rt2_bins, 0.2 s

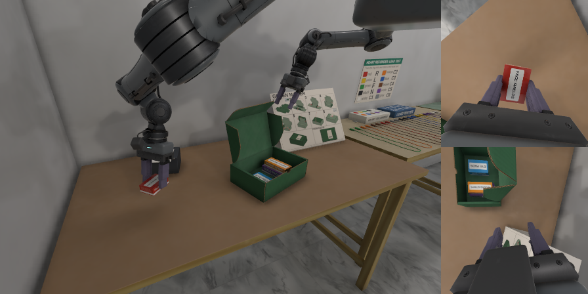R 373 -202 245, 18 37 -91, 98 0 19, 56. L 451 419 110, -7 21 -97, 95 33 0, 48. Base. Camera -57 675 461, 62 -67 -41, -73 -68 -1

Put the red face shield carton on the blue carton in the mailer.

0 128 128 128 128 128 128 104 125 124 135 128 128 128 139 128 128 128
